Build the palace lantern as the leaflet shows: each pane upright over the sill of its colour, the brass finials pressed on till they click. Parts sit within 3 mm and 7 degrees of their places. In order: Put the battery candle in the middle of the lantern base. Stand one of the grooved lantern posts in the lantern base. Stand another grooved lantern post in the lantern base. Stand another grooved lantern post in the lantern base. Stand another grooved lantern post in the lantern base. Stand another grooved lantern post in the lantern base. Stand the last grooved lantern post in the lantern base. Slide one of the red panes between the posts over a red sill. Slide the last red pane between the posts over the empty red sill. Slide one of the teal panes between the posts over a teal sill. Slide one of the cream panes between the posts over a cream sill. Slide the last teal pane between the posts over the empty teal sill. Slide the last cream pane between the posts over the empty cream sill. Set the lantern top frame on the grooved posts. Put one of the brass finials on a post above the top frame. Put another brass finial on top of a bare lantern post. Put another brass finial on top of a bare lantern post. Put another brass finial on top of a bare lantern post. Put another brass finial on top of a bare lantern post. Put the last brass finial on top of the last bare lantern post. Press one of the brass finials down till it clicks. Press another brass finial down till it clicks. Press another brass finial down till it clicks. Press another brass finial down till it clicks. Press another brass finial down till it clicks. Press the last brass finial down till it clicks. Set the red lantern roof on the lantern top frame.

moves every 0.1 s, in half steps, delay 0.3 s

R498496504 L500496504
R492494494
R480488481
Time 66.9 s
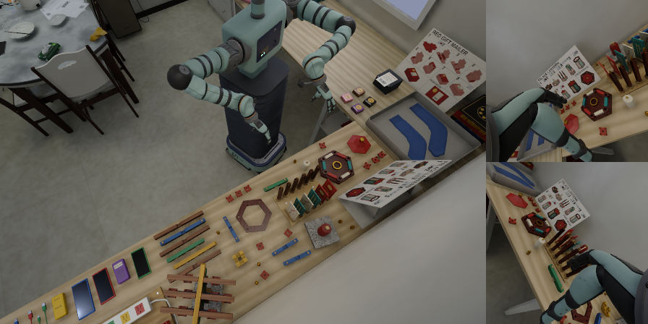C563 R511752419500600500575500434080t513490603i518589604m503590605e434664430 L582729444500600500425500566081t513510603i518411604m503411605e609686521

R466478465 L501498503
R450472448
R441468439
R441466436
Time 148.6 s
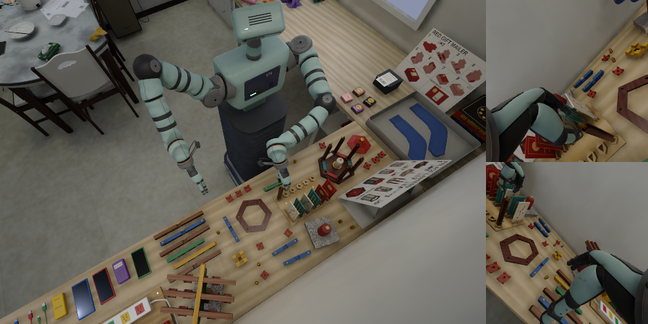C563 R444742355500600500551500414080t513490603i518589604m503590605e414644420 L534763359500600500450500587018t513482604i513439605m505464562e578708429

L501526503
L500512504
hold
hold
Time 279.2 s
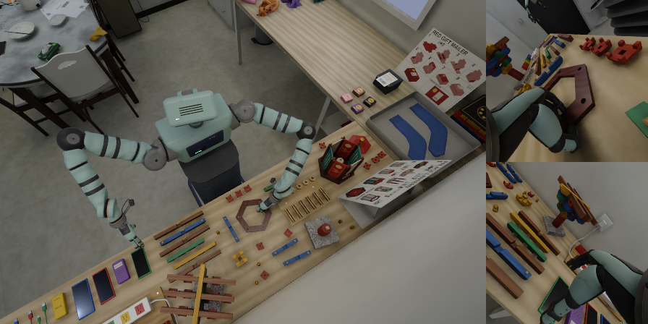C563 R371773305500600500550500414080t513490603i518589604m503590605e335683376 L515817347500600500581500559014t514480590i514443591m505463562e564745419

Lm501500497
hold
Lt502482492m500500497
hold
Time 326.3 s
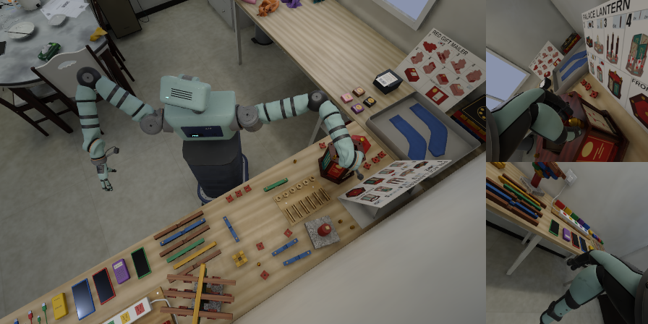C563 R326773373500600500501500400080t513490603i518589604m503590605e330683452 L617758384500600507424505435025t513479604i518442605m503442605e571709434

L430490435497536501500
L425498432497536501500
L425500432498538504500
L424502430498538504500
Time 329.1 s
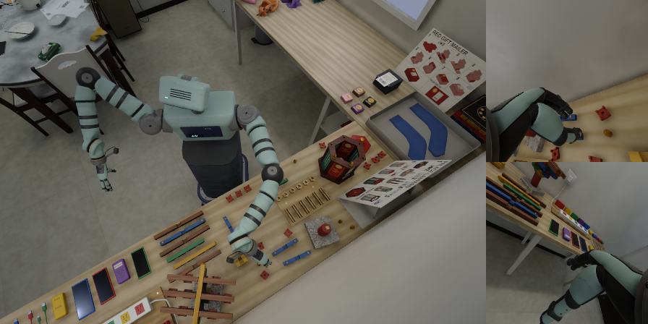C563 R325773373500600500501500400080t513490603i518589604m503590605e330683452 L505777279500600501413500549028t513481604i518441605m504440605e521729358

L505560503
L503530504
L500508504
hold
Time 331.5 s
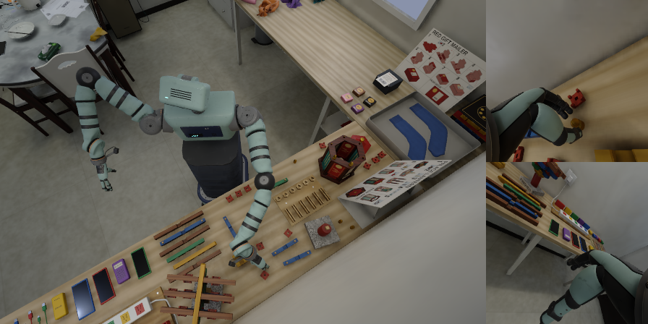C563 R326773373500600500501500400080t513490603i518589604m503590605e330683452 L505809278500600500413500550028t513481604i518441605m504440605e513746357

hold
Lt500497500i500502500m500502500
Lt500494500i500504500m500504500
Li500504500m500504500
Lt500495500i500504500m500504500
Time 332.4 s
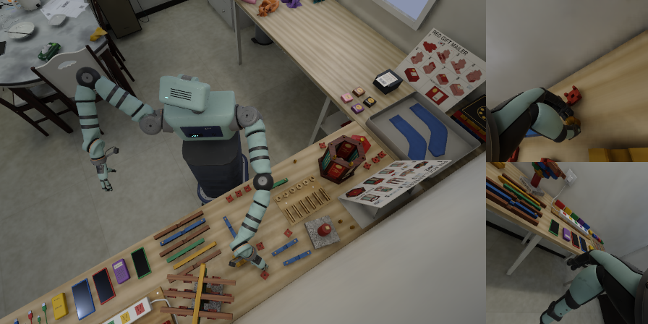C563 R326773373500600500501500400080t513490603i518589604m503590605e330683452 L505811278500600500413500550017t513475604i518446605m504445605e512748358

Lt500501500i500505500m500505500
Lt500498499i500501500m499500500
Lt501493498i500502499m500500499
hold
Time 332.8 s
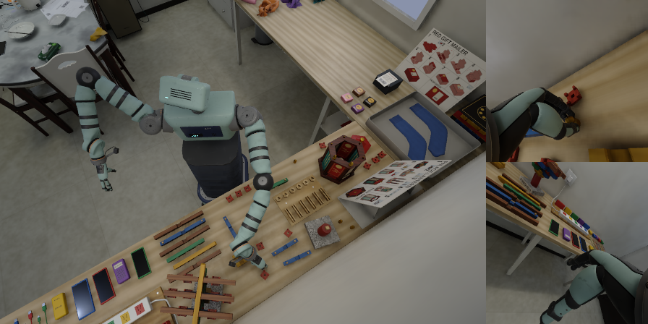C563 R326773373500600500501500400080t513490603i518589604m503590605e330683452 L505811278500600500413500550010t513472605i518449605m504449605e512748358

Lt500493498i500503499m500502499
Lt500496499
hold
hold
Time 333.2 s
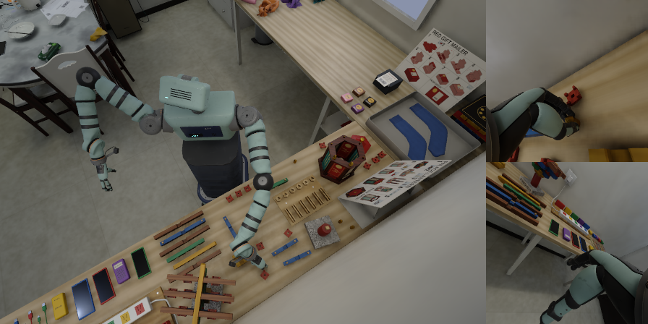C563 R326773373500600500501500400080t513490603i518589604m503590605e330683452 L505811278500600500413500550009t513471604i518449605m504449605e512748358

L501470503e506480496
L501440503
L503414504
L504396505
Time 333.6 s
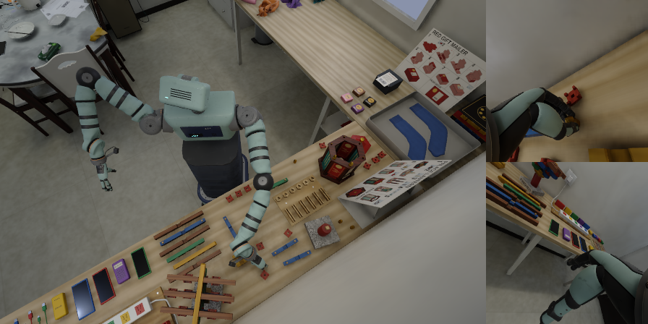C563 R326773373500600500501500400080t513490603i518589604m503590605e330683452 L505811278500600500413500550009t513471604i518450605m503450605e512748358

L503390504
L503392504t500495499
L512404513t500494499i499504499
L524420528e537454512
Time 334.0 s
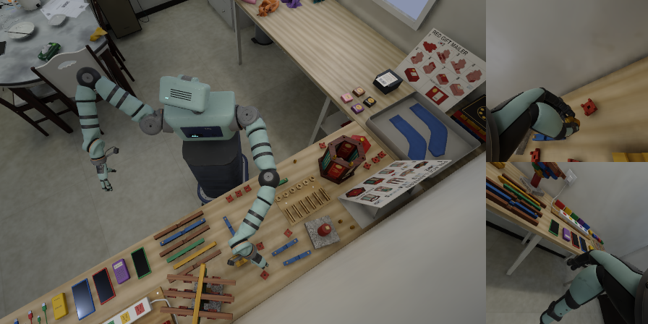C563 R326773373500600500501500400080t513490603i518589604m503590605e330683453 L505791278500600500413500550009t513471604i518450605m503450605e517738357

L545442548e567460527
L564462569502498501500e588468543
L574472578502496501500
L576474579
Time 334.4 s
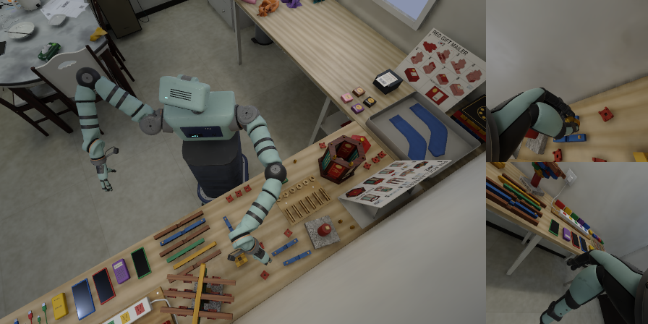C563 R325773373500600500501500400080t513490603i518589604m503590605e330683452 L509772282500600500413500550009t512471605i518450606m503450605e524728359

L574476578502496501500
L574476578502492501500
L574478578503492499500
L575478581503490499500
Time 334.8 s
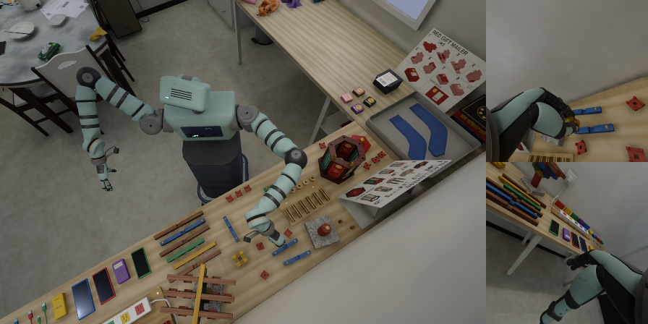C563 R326773373500600500501500400080t513490603i518589604m503590605e330683452 L525766298500600499412500548009t512471605i517450606m503450605e544721370

L575478581502488501500
L574478578502486501500
L574478578503484499500
L574478578503482499500
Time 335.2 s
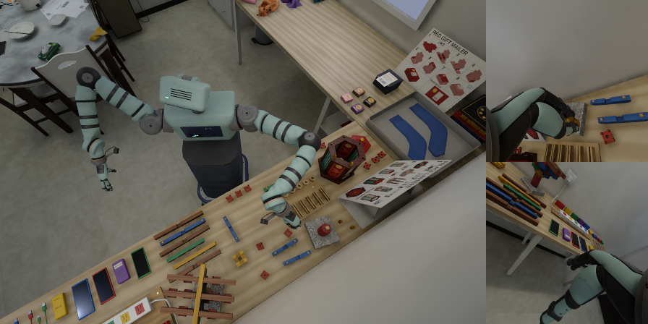C563 R326773373500600500501500400080t513490603i518589604m503590605e330683452 L541761316500600499409500542009t512471605i517450606m503450605e559715387

L574480578503478499500
L574482580502476501500
L575482581500474500500
L575482581501472498500
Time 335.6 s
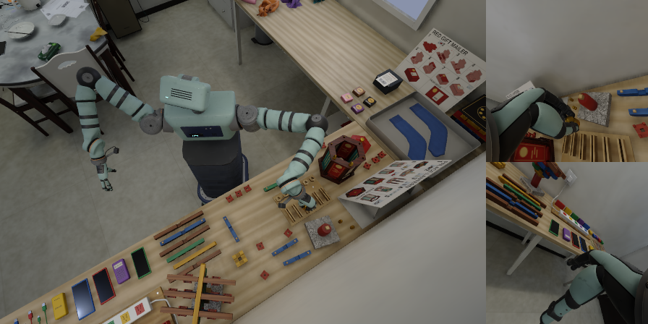C563 R326773373500600500501500400080t513490603i518589604m503590605e330683452 L557756333500600500405500531009t512471605i517450606m503450605e567711405

L574484578503468499500
L573486578503466499500
L573486578501464498500
L571486577501462498500
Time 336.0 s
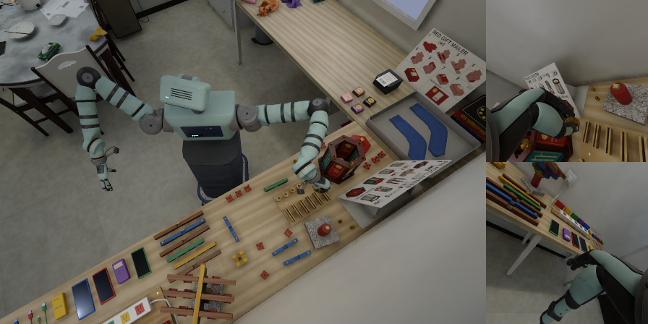C563 R326773373500600500501500400080t513490603i518589604m503590605e330683452 L574753350500600500401500511009t512471605i517450606m503450605e571709423

L568486573501462498500
L566488569501464498500e495500536
L562490568501464498500
L559490564501462498500
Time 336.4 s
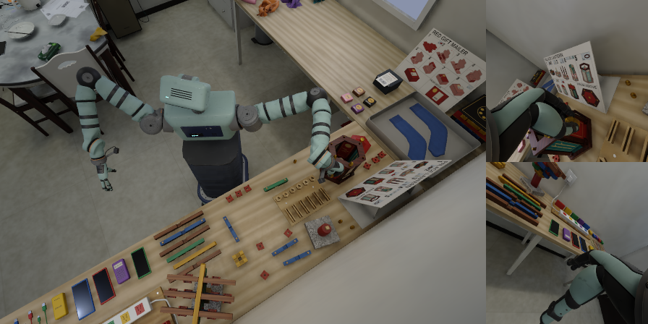C563 R326773373500600500501500400080t513490603i518589604m503590605e330683452 L590750367501600501402501482008t512471605i517450606m503450605e570707437

L556490562501462498500
L554494561501464498500
L553498559501464498500
L551502558501464498500
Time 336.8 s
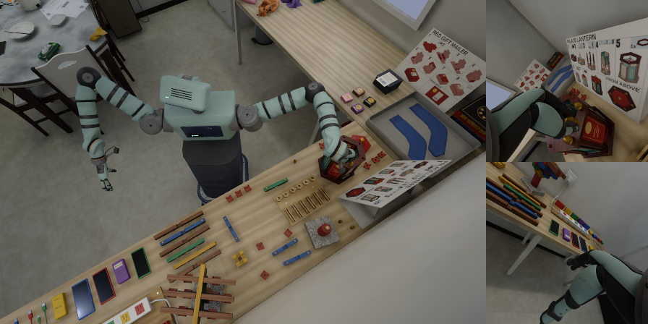C563 R326773373500600500501500400080t513490603i518589604m503590605e330683452 L604748381501600501411501455008t512471605i517450606m503450605e569706444

L551508555501462498500e501504498
L549514554501462498500e504506493
L549514554501464498500e505504491
L549514554501464498500
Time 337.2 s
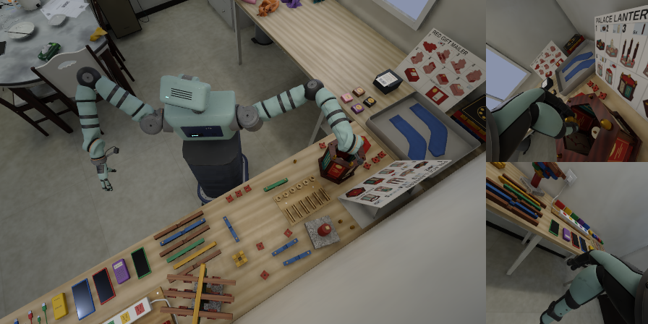C563 R326773373500600500501500400080t513490603i518589604m503590605e330683452 L616749394501600502427502432008t512471605i517450606m503450605e568704446

L547514553501464498500
L544514550501464498500
L536512539501470498500
L526508529501480498500
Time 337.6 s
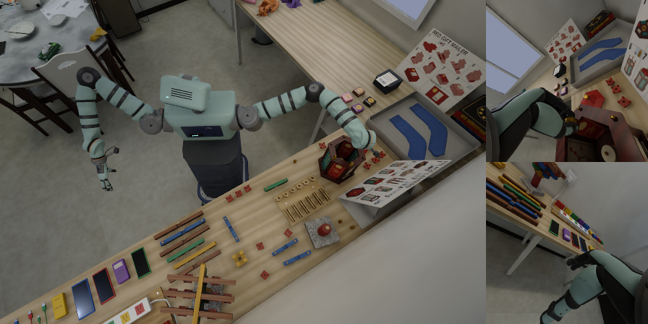C563 R326773373500600500501500400080t513490603i518589604m503590605e330683452 L627753406500600502450502414008t512471605i517450606m503450605e569705444

L511502517501490498500
hold
hold
hold
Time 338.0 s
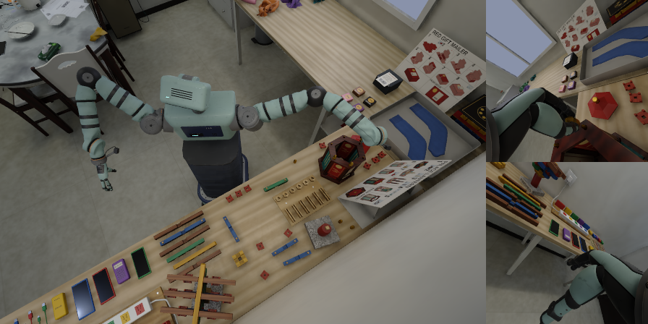C563 R326773373500600500501500400080t513490603i518589604m503590605e330683452 L635756414500600503468503405008t512471605i517450606m503450605e570707439

Lt499495498
hold
L497498501
hold
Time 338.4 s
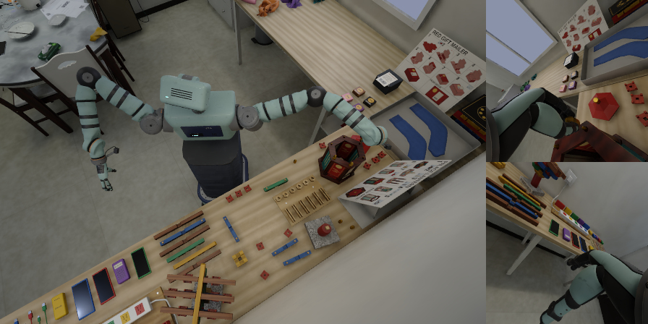C563 R326773373500600500501500400080t513490603i518589604m503590605e330683452 L634756414501600503468503405008t512471605i517450606m503450605e570707439

L497498501
hold
hold
hold
hold
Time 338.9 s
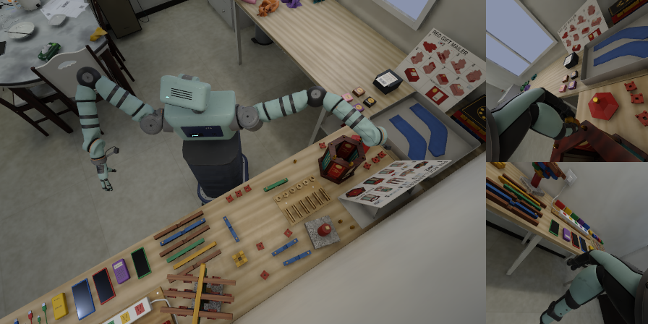C563 R326773373500600500501500400080t513490603i518589604m503590605e330683452 L634756414501600503468503405009t511471604i517450605m503450605e570707439

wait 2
L497506501499500497500t501492498i500505498
L498516499498500495500t502492498
L499518502498500495500i500505498
L499514502m501503499
hold
L499498502t501495499i499503499m500502500
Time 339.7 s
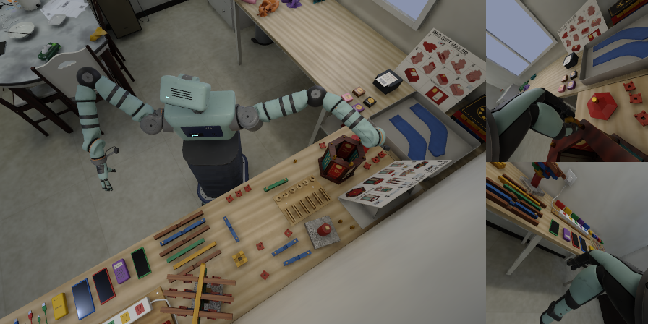C563 R326773373500600500501500400080t513490603i518589604m503590605e330683452 L634759414503600503468504405008t512470604i518451605m503449605e570707439

hold
hold
hold
hold
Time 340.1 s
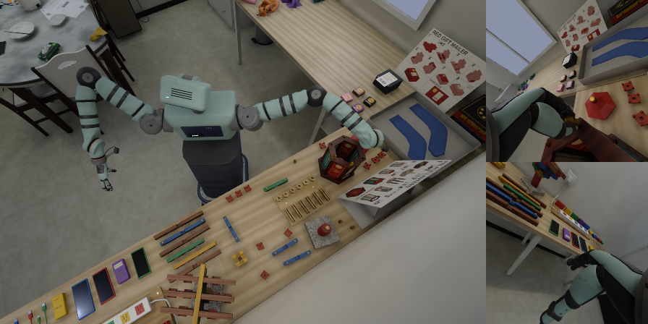C563 R326773373500600500501500400080t513490603i518589604m503590605e330683452 L634761413504600503468504405008t512470604i518451605m504449605e570707439

hold
L499502502
L499508502t500496499i500503499
Lt500499500i500501500m500501500
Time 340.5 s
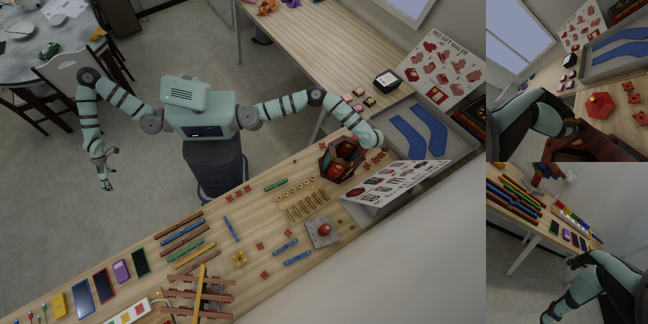C563 R326773373500600500501500400080t513490603i518589604m503590605e330683452 L634761413504600503468504405008t512471605i517450605m503450606e570707439

Lt500501500i500499500m500499500
Lt500501500i500498500m500498500
Lt500502500i500498500m500497500
Lt500503500i500497500m500497500
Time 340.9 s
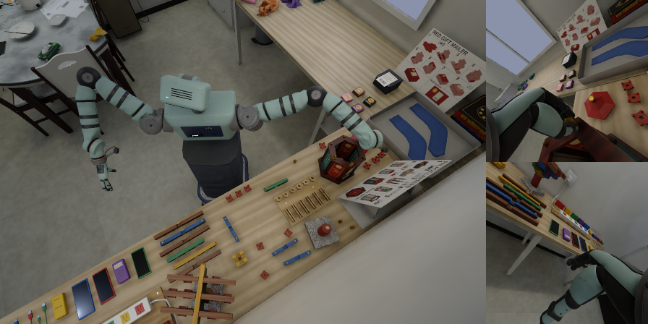C563 R326773373500600500501500400080t513490603i518589604m503590605e330683452 L635762413504600503468504405009t512471605i517450605m503450606e570707439

Lt500506500i500495500m500495500
L496498503
hold
L499496502t501501500
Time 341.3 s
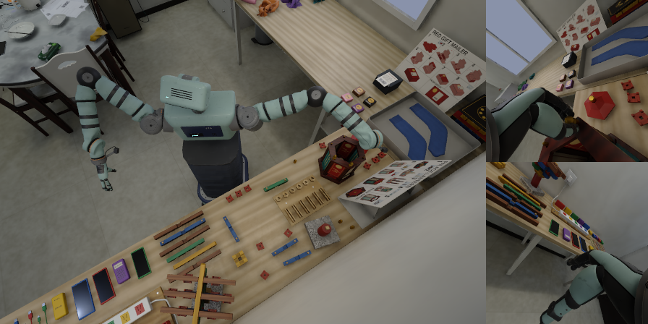C563 R326773373500600500501500400080t513490603i518589604m503590605e330683452 L635762413504600503468504405014t512473605i517448605m503447606e570707439

hold
hold
hold
L499482502
L499468502
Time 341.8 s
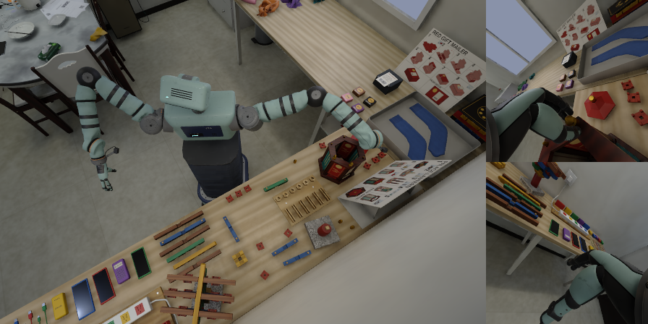C563 R326773373500600500501500400080t513490603i518589604m503590605e330683452 L634762413504600503468504405022t513478605i517443605m503443606e570707439

L498464504
L498466504
L498478504
hold
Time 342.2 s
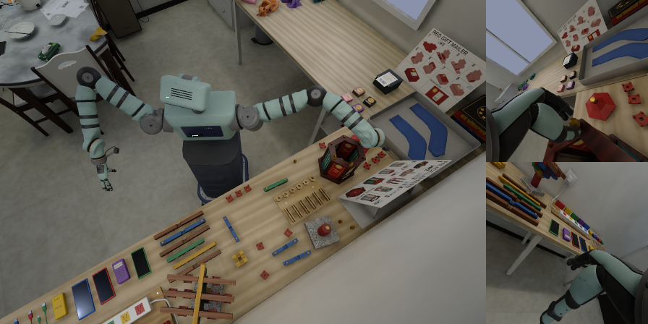C563 R326773373500600500501500400080t513490603i518589604m503590605e330683452 L635758413504600502468503405022t513478605i517443605m503443606e570707439

hold
hold
L497496501t500501500i500498501m500501499
Lt500508501i500490502m501507495
L499496502t500519501i498479501m501516481
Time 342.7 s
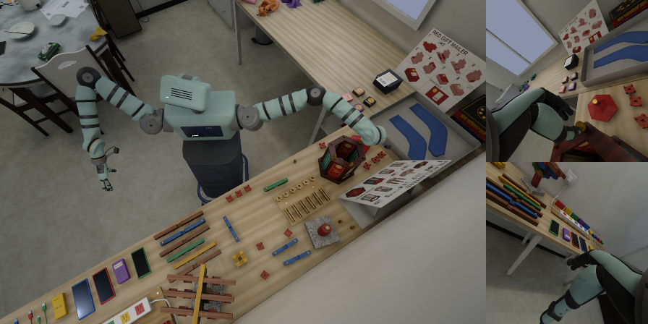C563 R326773373500600500501500400080t513490603i518589604m503590605e330683452 L634755414504600503468504405022t513478605i517443605m503443606e569706440

Lt500527499i496473498m501517469
Lt500525497i496478496m502511467
Li497488497m501504477
Lm500501490
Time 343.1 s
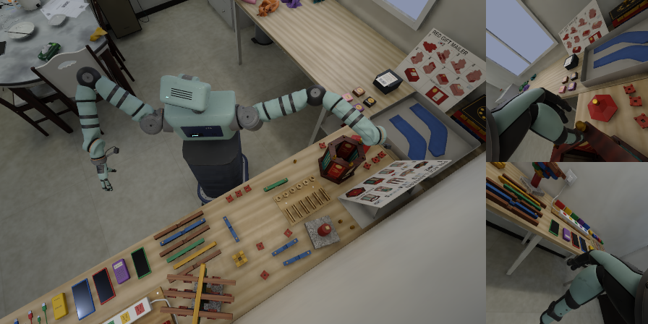C563 R326773373500600500501500400080t513490603i518589604m503590605e330683452 L634755413504600503468504405035t513490606i517428607m504456593e569706440

Lm500501495
hold
hold
hold
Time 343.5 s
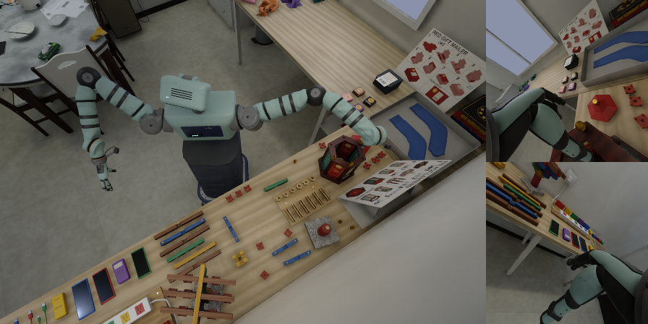C563 R326773373500600500501500400080t513490603i518589604m503590605e330683452 L634755413504600503468504405060t512510603i513411604m505463564e570706440

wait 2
L496482494501506498500t500495501i500505501
L495466479502516496500t500487502i500512502
L492464462503526495500t500483501i500516501e501504503
L490466445504532493500t500486500i500513500
L489470434504536493500t500489500i500511500
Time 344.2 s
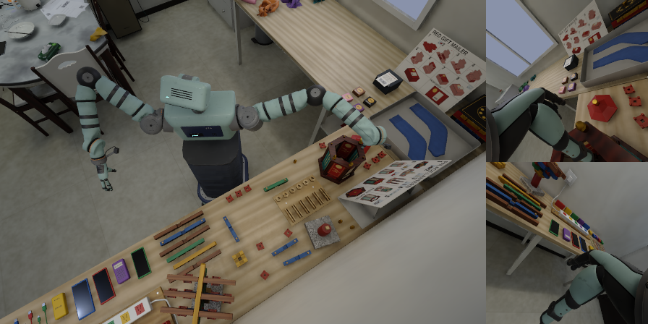C563 R326773373500600500501500400080t513490603i518589604m503590605e330683452 L634754413504600503466504406059t513509603i513413604m505463562e569706440

L489474429504536493500t500488500i500512500
L490476427504536493500t500492500i500511500
L490476427505536494500t500496500i500505500
L488478427505536494500t500497500i500503500
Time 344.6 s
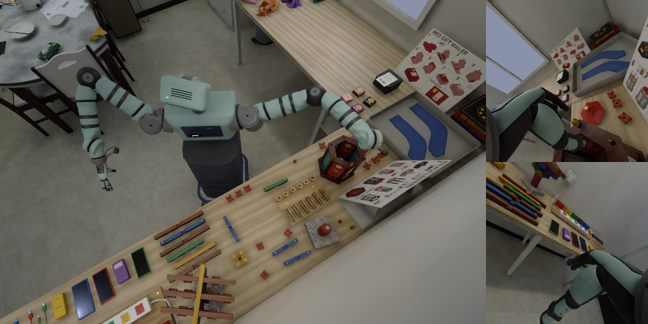C563 R326773373500600500501500400080t513490603i518589604m503590605e330683452 L633747401510599504446508417033t513492604i513430605m505463562e570706439

L487480428506536492500t500497500
L488480427506536492500t501500500
L488482427507536495500t500496499i500506499m500500499
L488484427507536495500t500498500i500501500m500500501
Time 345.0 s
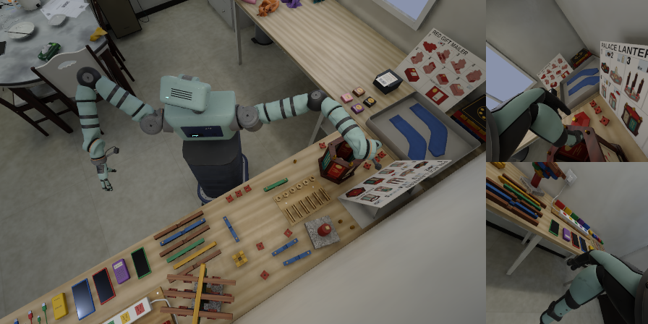C563 R326773373500600500501500400080t513490603i518589604m503590605e330683452 L631742384516599504425515435021t513484604i513439605m505463562e571707433

L488486427508536493500t500497500i500503500m501500500
L488488427508536493500t500500501i500498500m500500501
L490492427510534494500
L490496427510534494500
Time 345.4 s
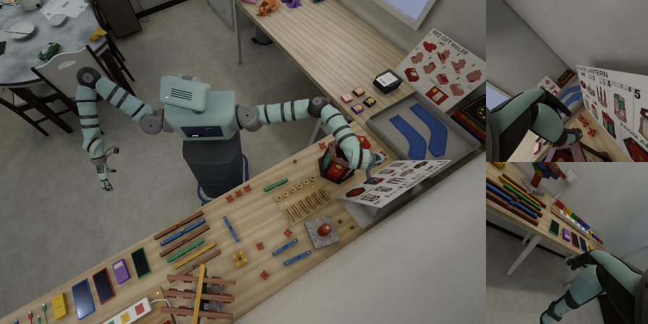C563 R326773373500600500501500400080t513490603i518589604m503590605e330683452 L629738367522597505411522460016t513481604i513443605m505464562e571709425

L489498425509536496500e492504458
L489500425509536496500
L488502427512534495500
L487508428512534495500
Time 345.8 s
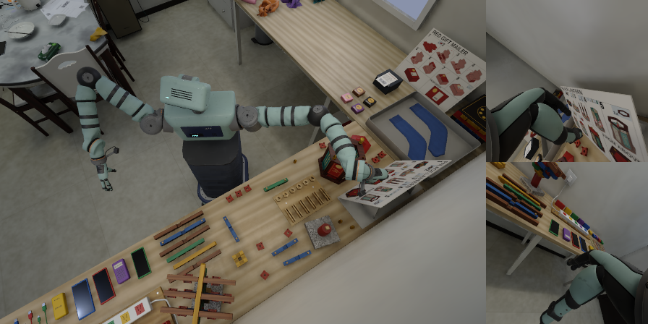C563 R326773373500600500501500400080t513490603i518589604m503590605e330683452 L627737350528596507405528487016t513481605i513441605m505464563e570711416

L489512429512536495500
L490520436513536496500
L491532448513534496500
L496550469513534496500
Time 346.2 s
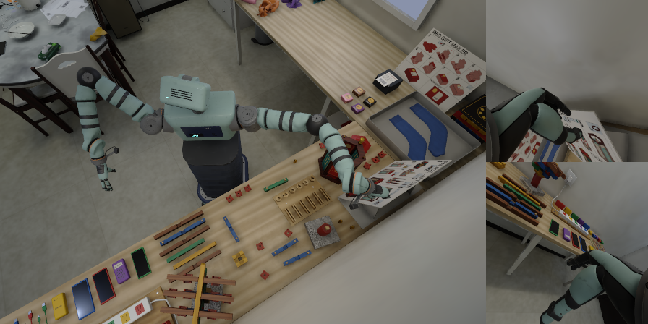C563 R326773373500600500501500400080t513490603i518589604m503590605e330683452 L624739333532594507406531515017t513481605i513441605m505464563e568713405

L497564487513534496500
L498570499514532498500
L499574502514532498500
L498576504517534497500
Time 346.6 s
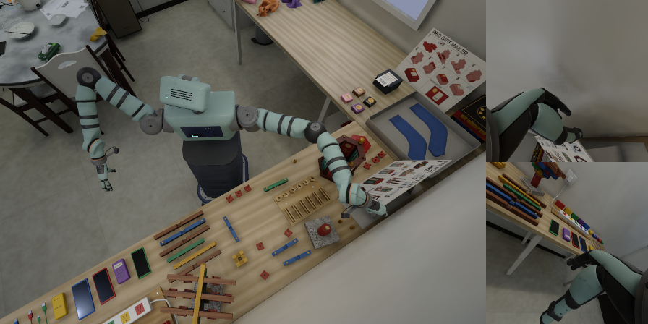C563 R326773373500600500501500400080t513490603i518589604m503590605e330683452 L623747321538592509415531543017t513481605i513441605m505464563e567717400

L498574504517534497500
L499574502517532497500
L499574502519532498500
L498574504519532498500e500520491
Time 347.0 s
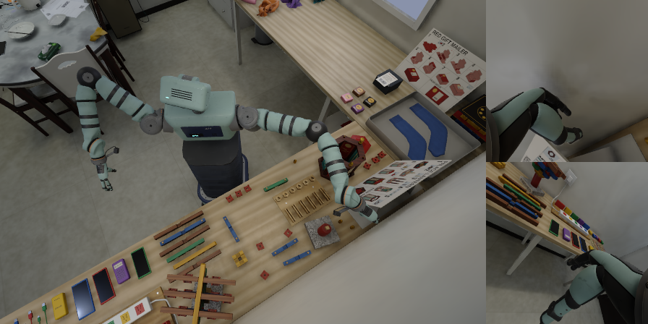C563 R326773373500600500501500400080t513490603i518589604m503590605e330683452 L623764320543590510430526567017t513481605i513441605m505464563e569720403

L498574504519530498500e497520485
L497572501519530498500
L497570501518530500500
L497558501516524499500
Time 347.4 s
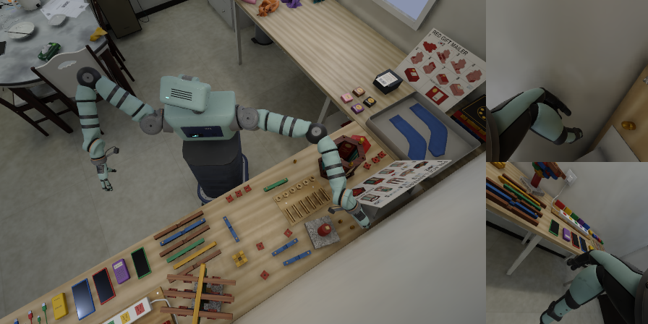C563 R326773373500600500501500400080t513490603i518589604m503590605e330683452 L623781320547587512450516585017t513481605i513441605m505464563e569725403

L499542502512518499500
L498520504506510501500
L498502504
hold
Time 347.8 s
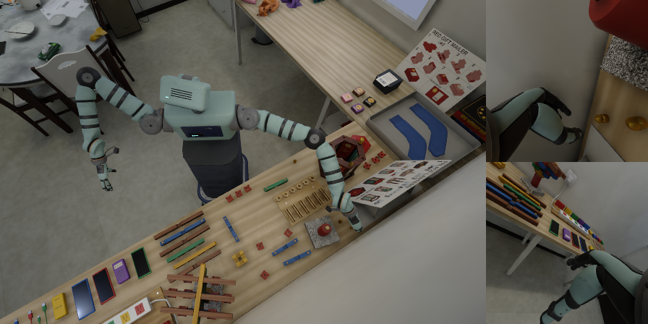C563 R326773373500600500501500400080t513490603i518589604m503590605e330683452 L623797320551585514469503595017t513481605i513441605m505464563e568731399

hold
hold
hold
hold
